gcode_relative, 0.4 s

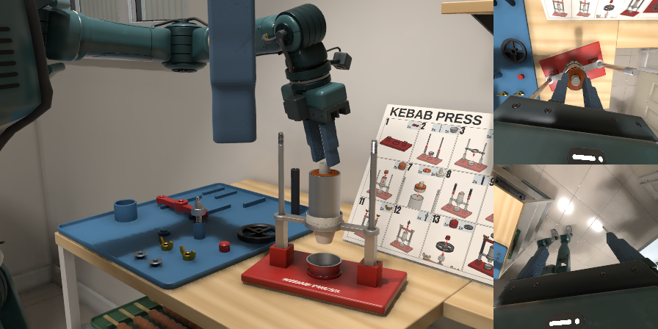R 378 -325 383, 0 0 -100, 0 -100 0, 110. L 527 217 223, 21 13 -97, 47 -88 -1, 28. Base. Camera 376 -652 425, 3 97 -24, 100 -3 -2

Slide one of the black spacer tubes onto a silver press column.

T2 G91 G1 X4.3 Y44.0 Z3.2 A-0.3 B0.8 C0.0 S33.6
